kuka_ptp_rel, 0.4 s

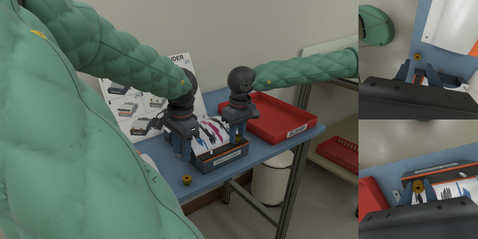R joints 114 57 -110 119 -78 84 -116, 663 -269 80, -1 0 -100, 7 100 0, 28. L joints 136 16 -130 111 -51 59 152, 661 -28 128, -1 0 -100, 100 -8 -1, 41. Torso joints 526. Base. Camera 150 355 597, 70 -52 -49, -60 -80 -2

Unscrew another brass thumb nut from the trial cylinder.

R: PTP_REL {A1 -1.65, A2 0.26, A3 1.98, A4 -0.01, A5 -0.58, A6 1.01, A7 -39.99}
R: GRIP(15.4)
